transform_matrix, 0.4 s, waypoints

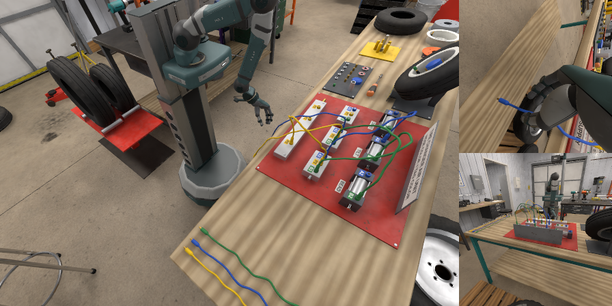R 388 124 806, 48 -37 -80, 31 92 -23, 27, tips 15 26 125, 24 68 126, 7 68 125. Base. Camera 806 -578 1570, -45 44 -78, 77 63 -8
matrix: -0.819 0.314 0.480 0.388 0.138 0.920 -0.367 0.124 -0.557 -0.235 -0.797 0.806; gripper: 0.027; thumb: 0.015 0.026 0.125; index: 0.024 0.068 0.126; middle: 0.007 0.068 0.125
base: 0.000 0.000 0.000

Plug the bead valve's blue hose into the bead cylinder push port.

matrix: -0.737 0.340 0.584 0.391 0.175 0.931 -0.321 0.125 -0.653 -0.135 -0.746 0.755
